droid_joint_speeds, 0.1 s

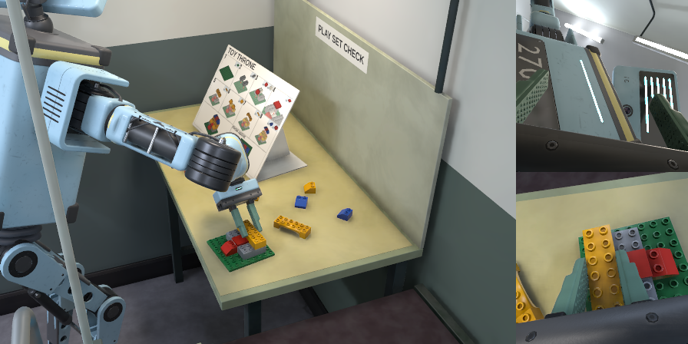R joints 86 81 -97 124 -133 109 157, 278 -540 48, -23 -71 -67, -95 31 0, 30. L joints -2 15 -2 133 135 -74 -134, 233 108 240, -4 -82 57, 63 42 65, 110. Torso joints 435. Base. Camera -591 -1352 987, 62 57 -54, 67 -74 0

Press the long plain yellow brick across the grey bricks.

[0.00, 0.00, 0.00, -0.01, 0.00, -0.01, 0.00, 1.00, 0.00, 0.00, -0.01, 0.00, -0.01, 0.00, 0.00, 0.00, 0.001, 0.000, 0.000, 0.00]
